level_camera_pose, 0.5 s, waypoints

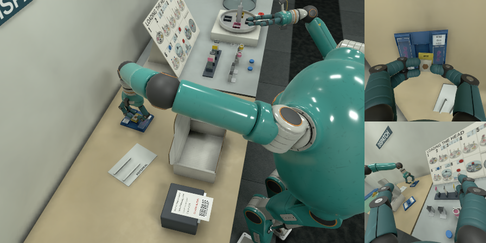R 321 688 1181, -98 7 -18, -13 44 89, 126, tips 0 -75 146, 12 74 147, -12 74 147. L -184 887 811, -1 100 1, 87 1 -50, 17, tips 0 17 129, 12 -16 131, -12 -17 131. Base. Camera 925, 0 75 66, 100 0 0
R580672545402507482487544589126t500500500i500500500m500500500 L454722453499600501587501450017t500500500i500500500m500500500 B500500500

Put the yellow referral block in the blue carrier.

L453724456499600501592502461002t500496498i500504498m500504498
